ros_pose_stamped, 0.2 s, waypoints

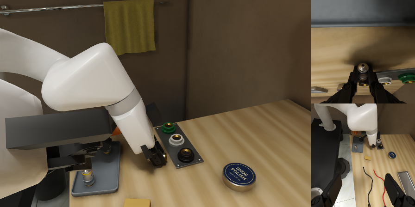R 338 -249 289, 17 71 -69, 99 -9 15, 89. L 497 31 31, 39 -5 -92, 14 99 0, 23. Camera 415 -402 409, 18 86 -48, 97 -22 -4
right_pose: {position: {x: 0.3383, y: -0.2493, z: 0.2889}, orientation: {x: -0.659, y: -0.640, z: -0.334, w: 0.213}}
right_gripper: {position: 0.0890}
left_pose: {position: {x: 0.4973, y: 0.0313, z: 0.0314}, orientation: {x: 0.068, y: 0.977, z: -0.012, w: 0.202}}
left_gripper: {position: 0.0230}

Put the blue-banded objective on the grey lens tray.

left_pose: {position: {x: 0.4994, y: 0.0302, z: 0.0409}, orientation: {x: 0.076, y: 0.985, z: -0.006, w: 0.154}}
left_gripper: {position: 0.0000}
